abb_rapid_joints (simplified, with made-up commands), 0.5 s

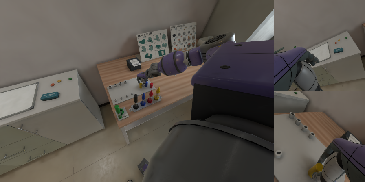R joints 85 77 -108 89 49 -18 49, 451 -451 39, 0 0 -100, 100 -5 0, 9, tips 16 30 124, 16 63 125, 7 44 71, -10 40 62. L joints 95 60 -38 117 73 -106 44, 447 264 445, 0 0 -100, -100 0 0, 96, tips 15 12 123, 21 -106 124, 4 -106 125, -13 -107 122. Torso joints 498. Base. Head -45 50. Camera 102 -54 579, 45 -45 -77, -71 -71 0
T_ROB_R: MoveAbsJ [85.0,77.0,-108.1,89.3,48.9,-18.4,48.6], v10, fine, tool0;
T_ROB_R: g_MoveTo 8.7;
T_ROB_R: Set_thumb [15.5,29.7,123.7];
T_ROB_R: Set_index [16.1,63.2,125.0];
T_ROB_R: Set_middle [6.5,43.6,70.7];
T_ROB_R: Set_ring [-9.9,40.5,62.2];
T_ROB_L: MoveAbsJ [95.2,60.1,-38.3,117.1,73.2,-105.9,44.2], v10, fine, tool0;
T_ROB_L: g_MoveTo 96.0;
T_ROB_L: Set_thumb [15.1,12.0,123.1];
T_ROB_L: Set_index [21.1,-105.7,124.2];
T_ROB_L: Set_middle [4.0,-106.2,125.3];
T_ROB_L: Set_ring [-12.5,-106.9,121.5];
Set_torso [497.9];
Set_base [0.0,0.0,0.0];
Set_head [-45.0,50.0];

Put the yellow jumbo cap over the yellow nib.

T_ROB_R: MoveAbsJ [90.3,88.9,-105.2,103.7,53.0,-26.6,41.8], v150, fine, tool0;
T_ROB_R: g_MoveTo 0.0;
T_ROB_R: Set_thumb [15.5,42.5,120.9];
T_ROB_R: Set_index [17.1,51.3,122.2];
T_ROB_R: Set_middle [6.6,43.7,65.3];
T_ROB_R: Set_ring [-9.9,41.0,57.9];
